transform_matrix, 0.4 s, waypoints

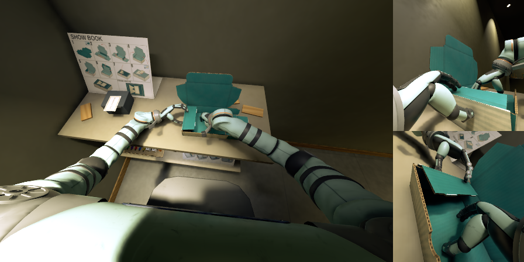R 462 0 14, 1 0 -100, 86 51 1, 60, tips 12 2 104, 18 75 105, 3 74 104. L 478 113 57, -11 -89 -43, -78 35 -53, 52, tips 13 -8 104, 18 -71 105, 3 -75 105. Base. Head 6 56. Camera 105 7 603, 47 5 -88, 10 -100 -1
right matrix: -0.508 0.861 0.006 0.462 0.861 0.508 0.003 0.000 0.000 0.007 -1.000 0.014; gripper: 0.060; thumb: 0.012 0.002 0.104; index: 0.018 0.075 0.105; middle: 0.003 0.074 0.104
left matrix: -0.622 -0.776 -0.107 0.478 -0.281 0.348 -0.895 0.113 0.731 -0.526 -0.434 0.057; gripper: 0.052; thumb: 0.013 -0.008 0.104; index: 0.018 -0.071 0.105; middle: 0.003 -0.075 0.105
base: 0.000 0.000 0.000
head: 0.097 0.982

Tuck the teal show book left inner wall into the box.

right matrix: -0.509 0.861 0.001 0.462 0.861 0.509 -0.001 0.000 -0.002 0.001 -1.000 0.018; gripper: 0.044; thumb: 0.013 0.016 0.104; index: 0.018 0.067 0.105; middle: 0.003 0.067 0.104
left matrix: -0.614 -0.781 -0.111 0.479 -0.286 0.351 -0.891 0.112 0.736 -0.516 -0.439 0.053; gripper: 0.037; middle: 0.003 -0.062 0.104
